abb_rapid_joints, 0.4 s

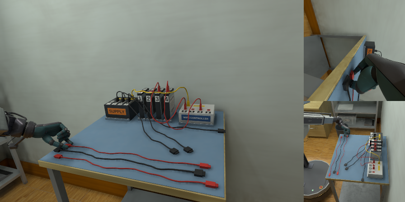R joints -48 65 106 -62 -77 49, 526 257 11, 5 -76 -65, 100 6 1, 1, tips 12 35 123, 15 66 123, 6 36 87, -8 31 78, -18 32 70. Torso joints 700. Base. Camera 41 -329 386, 88 35 -31, 34 -94 -9
MoveAbsJ [-47.7,64.8,105.8,-61.8,-76.8,48.9], vmax, fine, tool0;
g_MoveTo 0.8;
Set_thumb [12.2,34.9,122.7];
Set_index [15.2,65.5,122.6];
Set_middle [6.4,36.0,87.3];
Set_ring [-8.5,31.1,78.0];
Set_little [-18.3,32.2,70.3];
Set_torso [700.2];
Set_base [0.0,0.0,0.0];

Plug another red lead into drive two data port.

MoveAbsJ [-45.6,66.4,78.3,-56.9,-70.1,50.3], vmax, fine, tool0;
g_MoveTo 0.0;
Set_thumb [15.2,40.9,121.7];
Set_index [15.1,69.9,123.6];
Set_middle [5.8,36.0,86.8];
Set_ring [-8.5,31.0,77.4];
Set_little [-18.1,32.8,70.7];
Set_base [0.1,0.0,0.0];
